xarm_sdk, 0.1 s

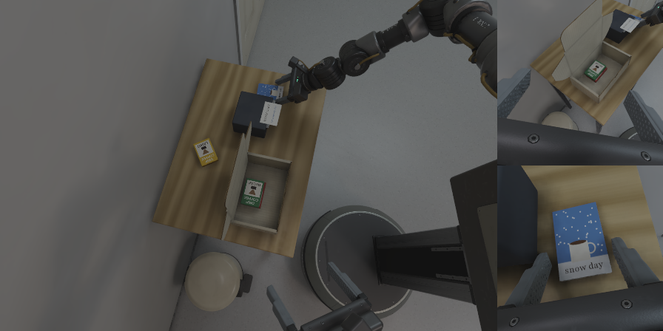R 439 -577 16, 69 -13 -71, -18 -98 0, 72. L 444 14 403, 41 -68 -61, -91 -29 -29, 110. Base. Camera 525 -33 953, 2 -29 -96, -100 1 -2
right.set_servo_cartesian([439.1, -576.7, 16.2, 179.6, -45.0, -10.3])
right.set_gripper_position(555)
left.set_servo_cartesian([444.5, 13.5, 403.0, -154.5, -47.7, -91.9])
left.set_gripper_position(850)
base.move(0.0, 0.0, 0.0)

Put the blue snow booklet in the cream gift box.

right.set_servo_cartesian([438.8, -577.6, 16.9, 179.6, -45.0, -10.3])
right.set_gripper_position(531)
left.set_servo_cartesian([444.4, 13.7, 403.0, -154.5, -47.7, -91.9])
